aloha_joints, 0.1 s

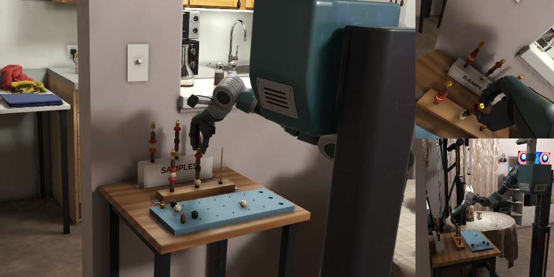R joints 33 22 -38 97 13 -78 38, 604 -74 153, 5 0 -100, 100 1 5, 15, tips 14 32 125, 24 62 125, 6 62 125, -10 40 65, -21 39 59. Torso joints 837. Base. Camera -636 640 574, 83 -49 -26, -50 -86 5
[0.568, 0.378, -0.666, 1.693, 0.220, -1.353, 0.670, 0.16, 0.014, 0.032, 0.125, 0.024, 0.062, 0.125, 0.006, 0.062, 0.125, -0.010, 0.040, 0.065, -0.021, 0.039, 0.059, 0.837, 0.000, 0.000, 0.000]

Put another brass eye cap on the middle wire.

[0.584, 0.379, -0.658, 1.718, 0.233, -1.390, 0.666, 0.15, 0.015, 0.032, 0.125, 0.024, 0.062, 0.125, 0.006, 0.062, 0.125, -0.010, 0.040, 0.066, -0.021, 0.039, 0.059, 0.837, 0.000, 0.000, 0.000]
